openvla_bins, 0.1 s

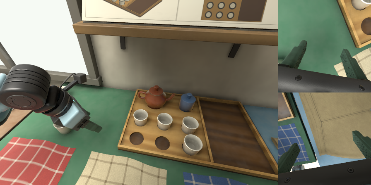R 522 107 154, 0 76 65, 98 13 -15, 110. L -158 95 422, 31 51 80, 68 47 -56, 71. Base. Head 12 40. Camera 1207, 0 -76 -64

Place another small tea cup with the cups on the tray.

128 128 128 128 128 128 255 110 126 131 128 128 128 172 128 128 128 128 128
